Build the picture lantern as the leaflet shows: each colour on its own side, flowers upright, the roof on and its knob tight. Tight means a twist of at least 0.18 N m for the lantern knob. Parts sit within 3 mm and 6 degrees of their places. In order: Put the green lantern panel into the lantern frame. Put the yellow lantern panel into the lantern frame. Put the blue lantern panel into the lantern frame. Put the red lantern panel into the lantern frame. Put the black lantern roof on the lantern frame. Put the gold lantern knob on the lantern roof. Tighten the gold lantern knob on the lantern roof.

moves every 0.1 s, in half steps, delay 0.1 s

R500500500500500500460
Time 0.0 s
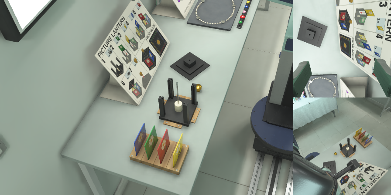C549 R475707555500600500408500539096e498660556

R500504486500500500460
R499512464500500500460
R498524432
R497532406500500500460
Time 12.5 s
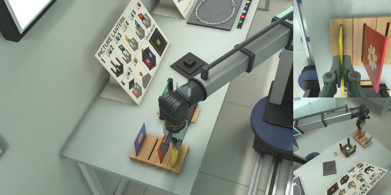C549 R495769424500600500408500539002e514715440

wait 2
R500476500
R500450500
R500422502500502500500
R500410504500506500500
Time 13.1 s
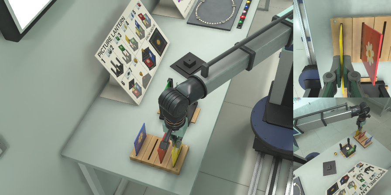C549 R495764424500600500408500539002e514711440

R500414508500520500500
R500428512500534500500
R499440518500542500500
R499446522500544500500
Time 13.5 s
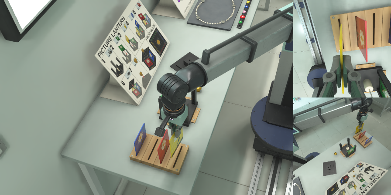C549 R495750425500600500414500552002e514698441

R499448528500546500500
R499452534500546500500
R499456540500546500500
R498462544500544500500
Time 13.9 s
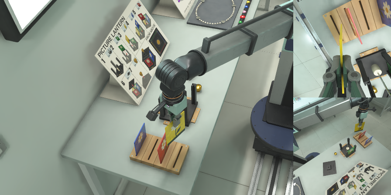C549 R495740431500600500432500574002e514690445

R498468548500544500500
R498472550500546500500
R498478556500546498500
R498484556500546498500
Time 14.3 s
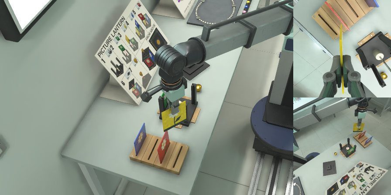C549 R495734439500600500456500590002e515684453

R498488556500544500500
R498490558500544500500
R500490560502544500500
R500492560502546500500
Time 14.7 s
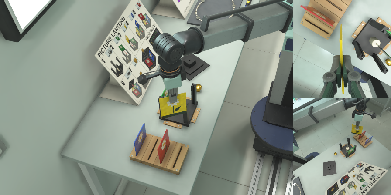C549 R495732450500600500482500598002e515682462

R500494558502546500500
R498496558500546500500
R498500558500544500500
R498504558500544500500
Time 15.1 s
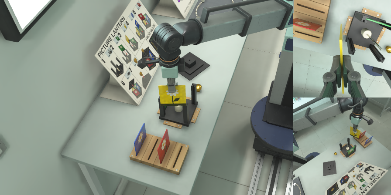C549 R495731460500600500511500599002e515681471

R498510552500542500500
R499516542500536500500
R499520526500526500500
R500520512500514500500
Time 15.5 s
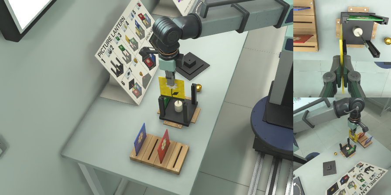C549 R494733469500600500535500594002e515683480

R500514504
R500506502500502500500
hold
hold
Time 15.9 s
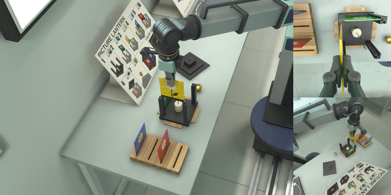C549 R494736470500600500539500592002e515685482

R500504498
R500510498
R500516500
R502518500
R500524500
